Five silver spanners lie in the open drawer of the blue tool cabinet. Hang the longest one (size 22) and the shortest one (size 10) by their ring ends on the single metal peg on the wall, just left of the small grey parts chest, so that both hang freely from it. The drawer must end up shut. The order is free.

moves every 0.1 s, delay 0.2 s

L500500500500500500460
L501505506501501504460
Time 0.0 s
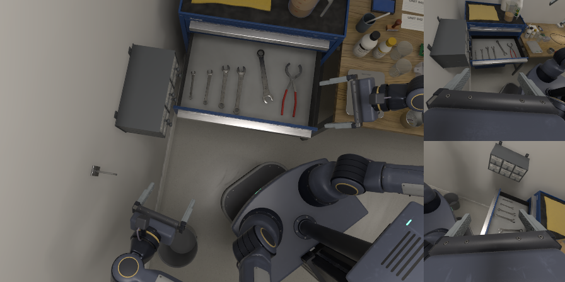C581 R582704308425565507483470594110e678688250 L477704246533561573593494464110e528670169

L502513515502503509460
L504523526504506516500
L506532535505508521460
L507537541504509525460
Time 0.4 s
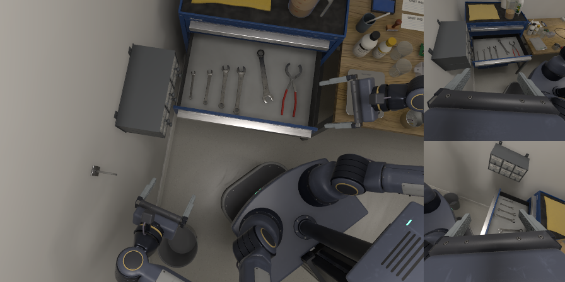C581 R582704308425565507483470594110e678688250 L477709252528562573591507459093e527670169

L506539544503510527460
L506540545502511528460
L507541545501512528460
L507541545500512527460
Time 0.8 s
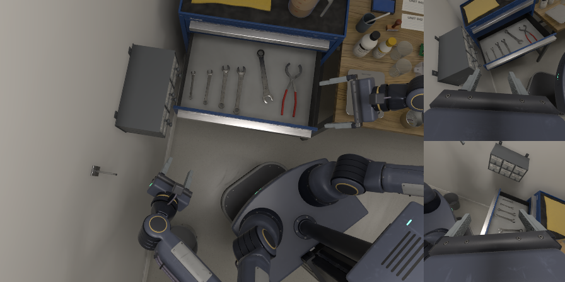C581 R582704308425565507483470594110e678688250 L480726271514567573574541447049e523669172

L507541545498513527465
L507541545497513526500
L507541545496513525500
L508542545495514525500
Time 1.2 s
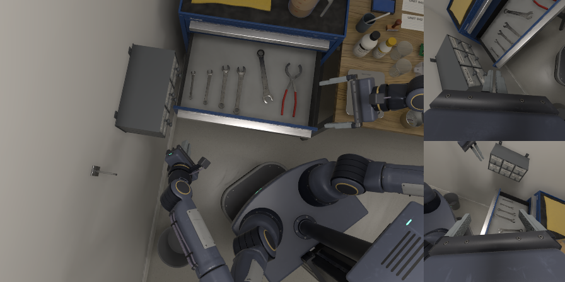C581 R582704308425565507483470594110e678688250 L483743290501572569543562434000e513668185

L508541545494515525500
L508540545493515523500
L508541546492516523500
L507540544491515522500
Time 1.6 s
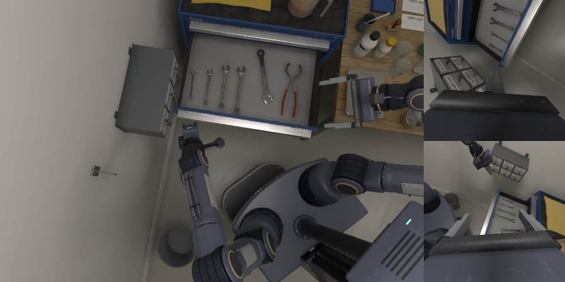C581 R582704308425565507483470594110e678688250 L486761309489577563504564423000e507669212

L508541544490516521500
L508540544489516520500
L506540543489516519500
L506541544488517518500
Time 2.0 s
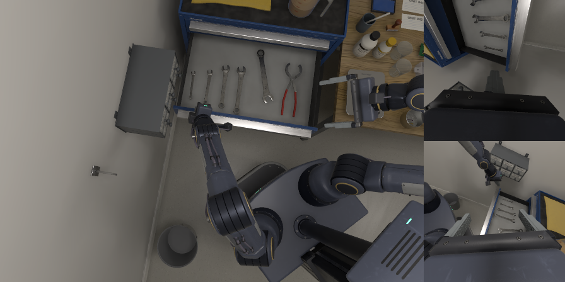C581 R582704308425565507483471594110e678688250 L489779328479581555468548418000e517676242

L504542543488517517500
R500499498 L499544542488517515500
L494545540488516513500
L489545536489514511500
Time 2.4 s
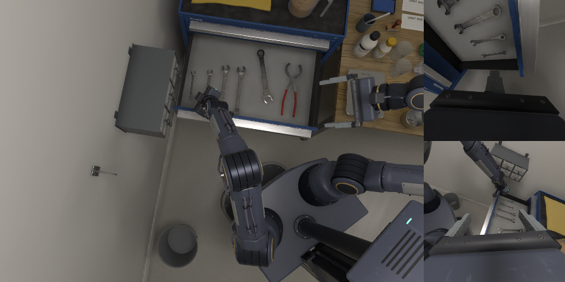C581 R582704308425565507483471594110e678688250 L491797347472584546439522424000e522693265

L486541530492512509500
L485534524494509506500
L487524516496506504500
L492514509498503502500
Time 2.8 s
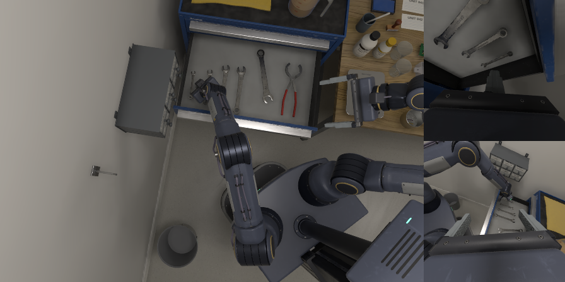C581 R582704308425565507483471594110e679689250 L486814361469586540425503434000e517715277

L497505503
hold
hold
L499499498500500500500
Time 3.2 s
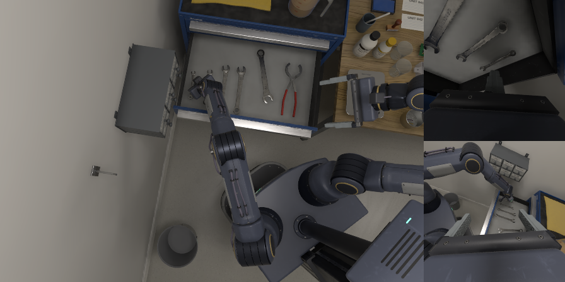C581 R582704308425565506483471594110e679689250 L484818363468587539423500436000e516721279

hold
L500499499
hold
L499501501
L494509506
L489517511
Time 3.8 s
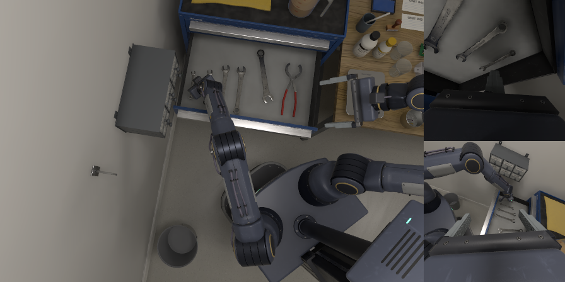C581 R582704308425565506483471594110e679689250 L483819364468587539423500436000e516721279

L485523515500501501500
L485523516
L489519511
L494514506501500500500
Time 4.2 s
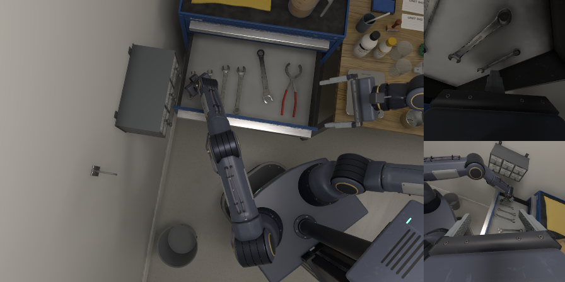C581 R582704308425565506483471594110e678689250 L479826369468587538422499437000e513732281

L497510503
L499508500
L505505497
L511501494
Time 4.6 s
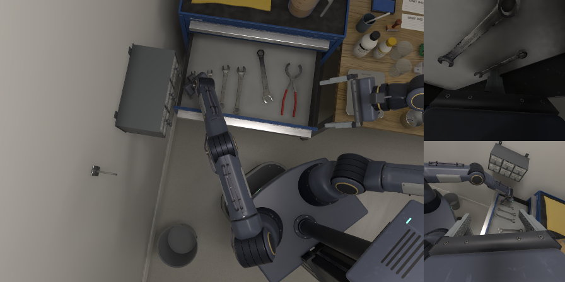C581 R582704308425565506483471594110e679689250 L476833372468586539422500437000e511744282

L514501493
L513499493
L509491495
L503482494499501499540
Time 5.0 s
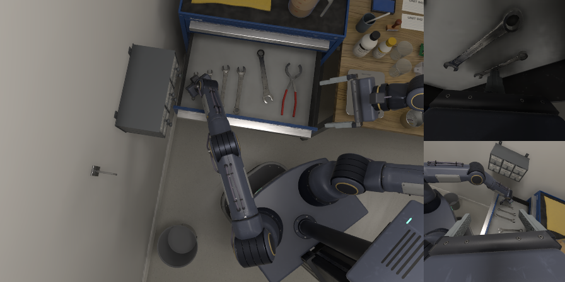C581 R582704308425565506483471594110e679689250 L481833370468586539422500437000e514740282

L503475488496506497540
L505476479493510495540
L506481473491513494540
L507487472490514494527
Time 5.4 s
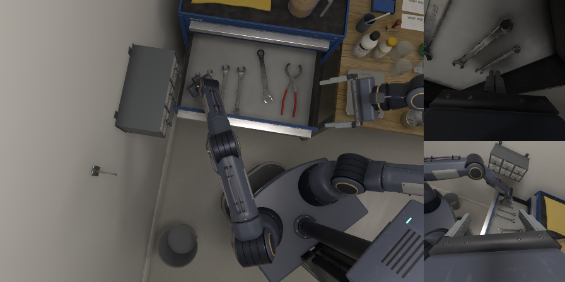C581 R582704308425565506483471594110e679689250 L483824365474589537418499443016e511728279

L506493476491512495500
L504497483494509496500
L502499491
L500499496499501499500
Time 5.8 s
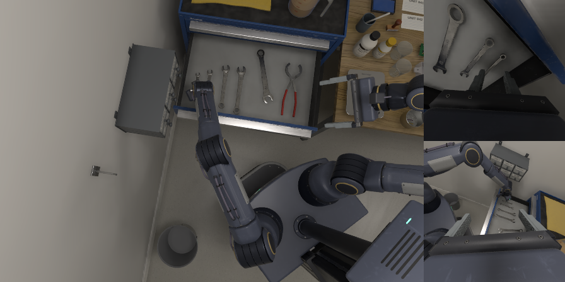C581 R582704308425565506483471594110e679689250 L485821356486595529409500458043e503721274

hold
hold
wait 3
L500499498
hold
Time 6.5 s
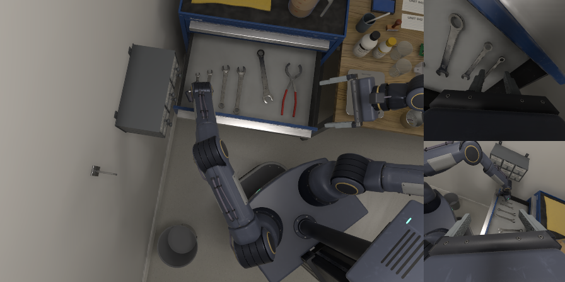C581 R582704308425565506483471594110e679689250 L485821355487595529409500459043e502721274

hold
L500500500500501500494
L497509505500507500500
L495518511500513500500
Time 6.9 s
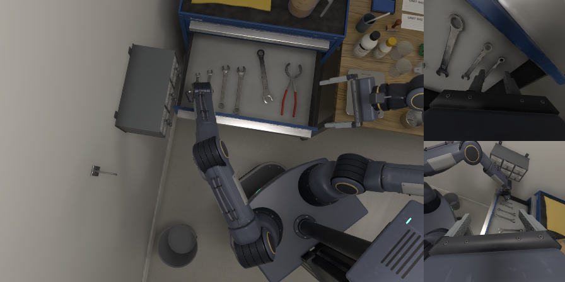C581 R582704308425565506483471594110e679689250 L485821355487595528409500459043e502721274

L493524514500514500500
L494523513500513500500
L496520508500508500500
L498515504501503500500
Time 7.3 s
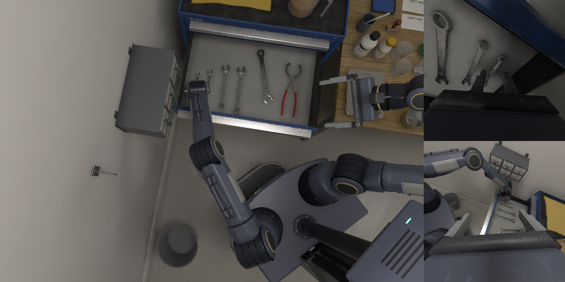C581 R582704308425565506483471594110e679689250 L483830360493595530402500478037e498735276

L500508502
hold
L499499499500500500463
hold
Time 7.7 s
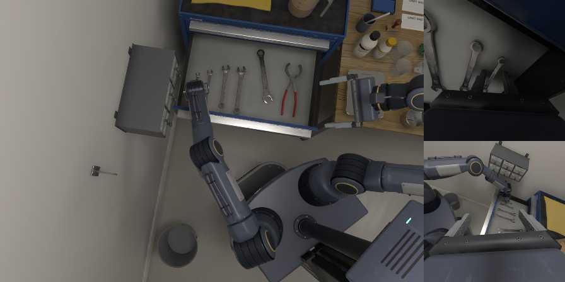C581 R582704308425565506483471594110e679689250 L483834362494595530402500480037e499741276

L500499499
hold
hold
hold
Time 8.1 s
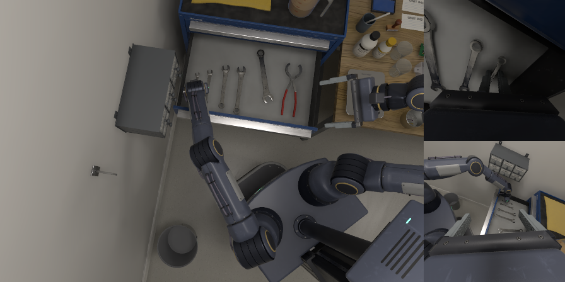C581 R582704308425565506483471594110e679689250 L483834362494595530402500481011e499741276

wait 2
R502511506499505500460 L501491496
R504524516498511499460 L503482493
R507537525497516498460 L508472489
R508546531496520498460 L514467483
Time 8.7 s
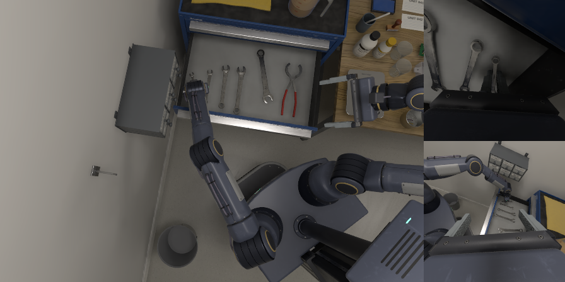C581 R583706309425565508485471595110e678689249 L483833361494595530402500481010e498739276

R509551534496522499460e486488496 L519460477500501501500
R510554536496524499467e483485503 L522454471500502502500
R508556535495525499500 L521451466501506504500
R504558535495526499500 L516451462502510506500
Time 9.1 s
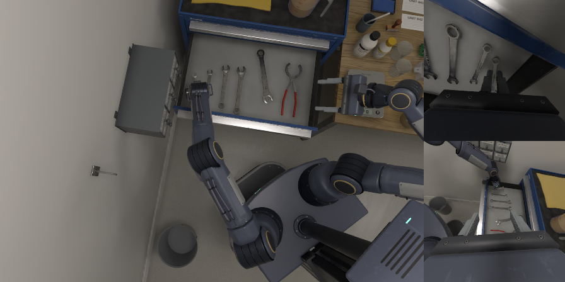C581 R586727324432568526515478596066e672683247 L489817353493595531402499481010e500714269

R499557532496526500500 L509454459502515510500
R496556528496525501500 L504456459501519513500
R496540517497518500500 L501469469500515511500
R496523509498511500500 L500483482500509507500
